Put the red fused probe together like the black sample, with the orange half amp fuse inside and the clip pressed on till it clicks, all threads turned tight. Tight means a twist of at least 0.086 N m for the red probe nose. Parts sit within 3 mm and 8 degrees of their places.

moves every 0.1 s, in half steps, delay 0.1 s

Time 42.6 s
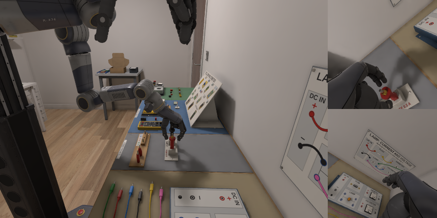C522 R491499315500600500599500487096t515488623i521606624m504606625r487607622l472604602e452479382 L509598409502600500400502505038t515480625i524427625m506427626r490459564l478460558e412567441

L490446498r500501501
L476442497500500502500
L444472494
L414510491
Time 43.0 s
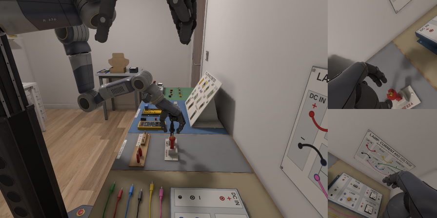C522 R491499315500600500599500487096t515488623i521606624m504606625r487607622l472604602e452479382 L507588409501600500400501505037t516479624i524427625m506427626r490460566l479461559e414567441

L400532490
L400540488
L404544489500500502500
L414540489
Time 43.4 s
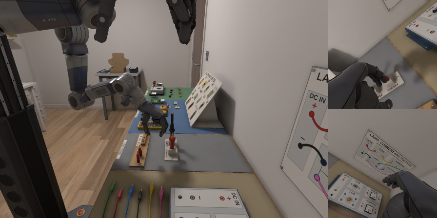C522 R491499315500600500599500487096t515488623i521606624m504606625r487607622l472604602e452479382 L487593407501600500400501505037t516479624i524427625m506427626r490460566l479461559e397567448

L438530492
L462518496
L482508498
hold
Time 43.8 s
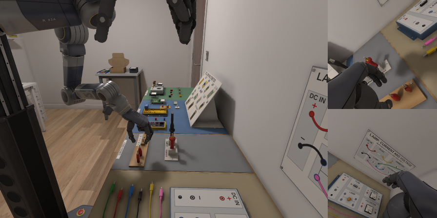C522 R491499315500600500599500487096t515488623i521606624m504606625r487607622l472604602e452479382 L473600405501600499400501505037t516479624i524427625m506427626r490460566l479461559e387565455

hold
L498500500i499501500m500502499
L498512502t500499500
L498526502t500495500i499503500m500504499r500500499l500500499
L500540502t499500500i500501500m501500500r500500501l500500501
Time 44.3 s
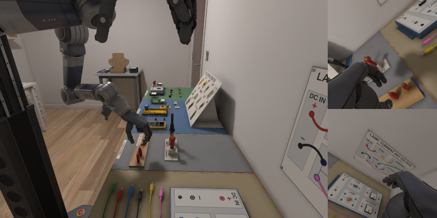C522 R491499315500600500599500487096t515488623i521606624m504606625r487607622l472604602e452480382 L473601405500600499400500505036t516479624i524428625m506428625r490460566l479461559e386565456

L500546500t500496500i500503500m500502500r500500499l500500499
L500544500t500499500r500500501l500500501
L500534502t500497500r499500500l501500500
L498522502t499500500r500500501l500500501
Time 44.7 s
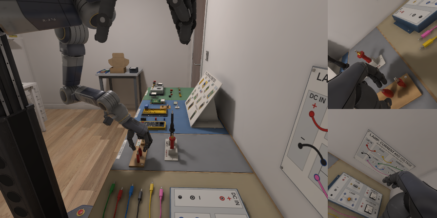C522 R491499315500600500599500487096t515488623i521606624m504606625r487607622l472604602e452480382 L473610405500600500400500505030t515475624i523431625m506431625r490460565l479461559e385564456

L498512500t500497500i500502500m500501500r500500499l500500499
L498506500t500501500i501500500r500500501l500501500
Lt500501500r500500501l501500500
Li500499500l500500501
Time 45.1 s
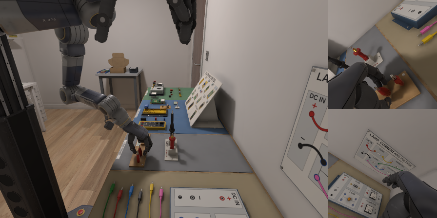C522 R491499315500600500599500487096t515488623i521606624m504606625r487607622l472604602e452480382 L473614405500600499400500505027t515474624i524432625m506432625r490460566l479461559e385564456

Lm500499500
Lt500497500i500505500m500503500
Lt500496500m500504500r500500499
Lt500496500i500505500
Lt500496500i500506500m500504500
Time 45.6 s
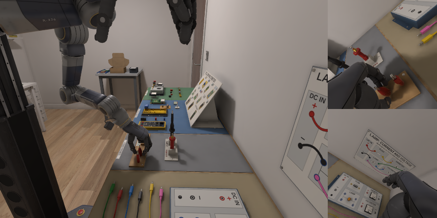C522 R491499315500600500599500487096t515488623i521606624m504606625r487607622l472604602e452480382 L473614405500600499400500505022t515472624i524436625m506435625r490460566l478461560e385564456

Lt500496500i500505500m500504500
Li500506499m500504500
Lt500497500i500506499m500504500
Lt500499500i500501500m500504500
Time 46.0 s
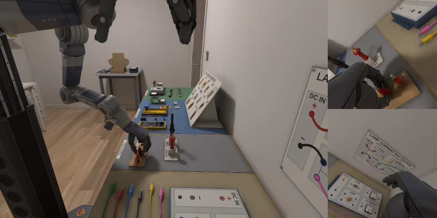C522 R491499315500600500599500487096t515488623i521606624m504606625r487607622l472604602e452480382 L473614405500600499400500505013t515469624i524442625m506440625r490460566l478461560e385564456

Lt500501500m500504500
Lt500498500i499501500m500499500
Lt501493498i499504499m500501499r500500499l501500499
Lt501490498i499505499m500502499r500500497l501500497
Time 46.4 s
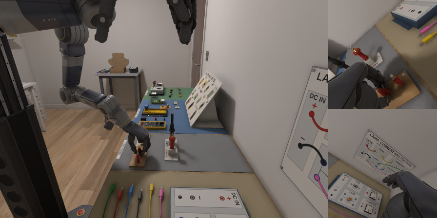C522 R491499315500600500599500487096t515488623i521606624m504606625r487607622l472604602e452480382 L473614405500600499400500505013t515469625i524443626m506441625r490460566l478461560e385564456

Lt501494499i499503499m500502499
Lt500494499m500503499r500500497l501500497
L498496500t501493498i499504498r500500497l500500497
L498488500r500500497
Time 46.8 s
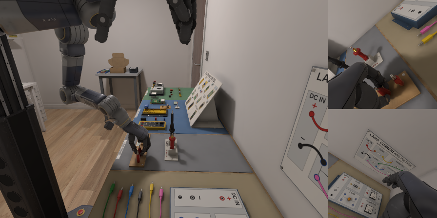C522 R491499315500600500599500487096t515488623i521606624m504606625r487607622l472604602e452480382 L473614405500600499400500505011t515468625i523443626m506441625r490460562l479461556e385564456

L500474500500494500500r500500497l500499498
L506456501500470500500m500504498r500499497l501499498
L518444502500444500500t501492498l501499498
L540446503502424500500l500499498
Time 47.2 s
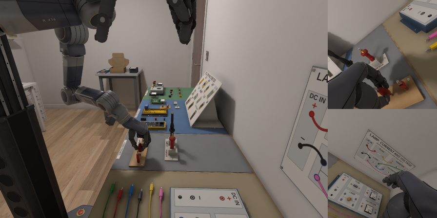C522 R491499315500600500599500487096t515488623i521606624m504606625r487607622l472604602e452480382 L474607406500600499401500490010t515467624i524443625m506441625r490460559l479460553e386565455

L558452505502410502500t501490497i499505499m499505498r499499498
L568456507500404502500t501489497
L570456507500402500500r500499499l500499499e629488418
L570456509502402500500t501490497m500505498r500498499e622470410
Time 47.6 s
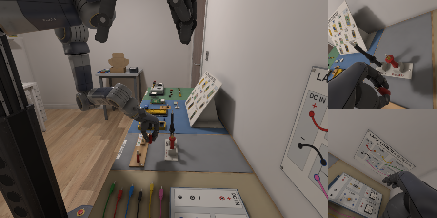C522 R491499315500600500599500487096t515488623i521606624m504606625r487607622l472604602e452480382 L487597407500600499428499430010t515467624i524443626m506441625r490459557l479459552e410568443

L566456507502406500500e612456412
L554464508500424500500e573456412
L538474506500446500500e536460414
L528480504500456500500e524460421
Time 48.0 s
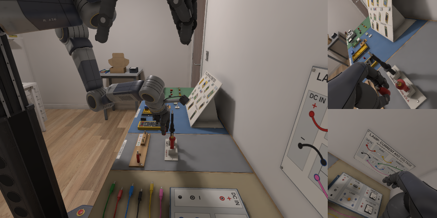C522 R491499315500600500599500487096t515488623i521606624m504606625r487607622l472604602e452479382 L501589408500600500483500401009t515467624i524443626m506441625r490457556l478458551e431560424

L528480504500458498500e530454431
L528482504500460500500e535450442
L526484504500462500500e539450453
L516488502500474500500e529464472
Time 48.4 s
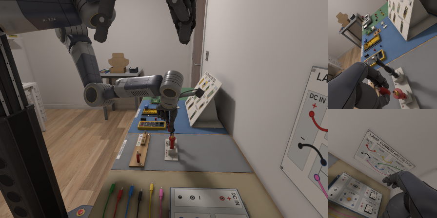C522 R491499315500600500599500487096t515488623i521606624m504606625r487607622l472604602e452479382 L507585409500600500515500401009t515467624i524443626m506441625r490457556l478458551e437550409

L506494501e512484490
hold
hold
hold
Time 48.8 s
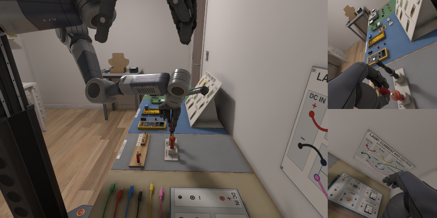C522 R491499315500600500599500487096t515488623i521606624m504606625r487607622l472604602e452479382 L509584409500600500523500403009t515467624i524443626m506441625r490457556l478458551e441546405

hold
L500512502
L501522504
L499526504
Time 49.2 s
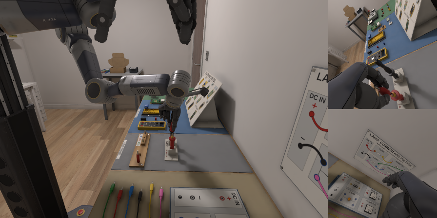C522 R491499315500600500599500487096t515488623i521606624m504606625r487607622l472604602e452479382 L509586409500600500522500402009t515467624i524443626m506441625r490457556l478458551e441546406

L498522502
L498518502
L498512502
L498508502
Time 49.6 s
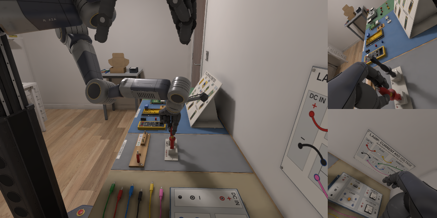C522 R491499315500600500599500487096t515488623i521606624m504606625r487607622l472604602e452479382 L509591409500600500522500403009t515467624i524443626m506441625r490457556l478458551e441547406

L498506502
L498506502
L498504502
hold
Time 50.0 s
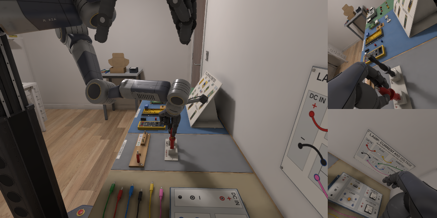C522 R491499315500600500599500487096t515488623i521606624m504606625r487607622l472604602e452479382 L509592409500600500522500403009t515467624i524443626m506441625r490457556l478458551e440547407

Li499506498
hold
hold
L498504500
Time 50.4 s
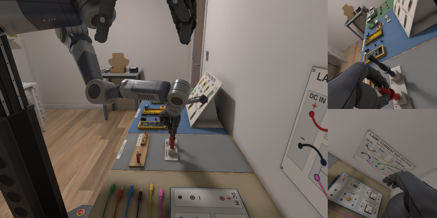C522 R491499315500600500599500487096t515488623i521606624m504606625r487607622l472604602e452479382 L509592410500600500522500403009t514467624i524444626m506441625r490457556l478458551e440547407

L498506500
L498504502
hold
hold
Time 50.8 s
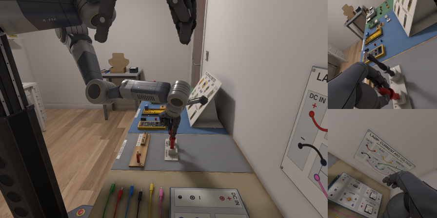C522 R491499315500600500599500487096t515488623i521606624m504606625r487607622l472604602e452479382 L509593409500600500522500403009t514467624i524444626m506441625r490457556l478458551e440547407

hold
L498500500500516500500
L498500500500534500500
L498500500500556498500
L498500500500576498500
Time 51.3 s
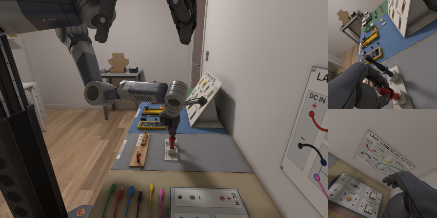C522 R491499315500600500599500487096t515488623i521606624m504606625r487607622l472604602e452479382 L509593409500600500510500401009t514467624i524444626m506441625r490457556l478458551e438550408

L498500500500592500500
L498502500500604500500
L496502499500610500500
L496500499500610500500
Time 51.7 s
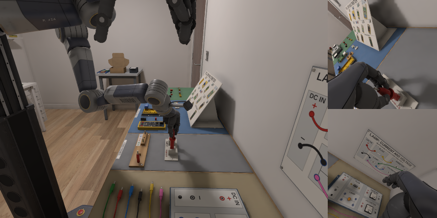C522 R491499315500600500599500487096t515488623i521606624m504606625r487607622l472604602e452479382 L509593409500600500448500415009t515467624i524444626m506442625r490457556l478458551e425561419

L496500499498610500500
L496502499498610500500
L496500501498608498500
L498500502498604498500e493504533
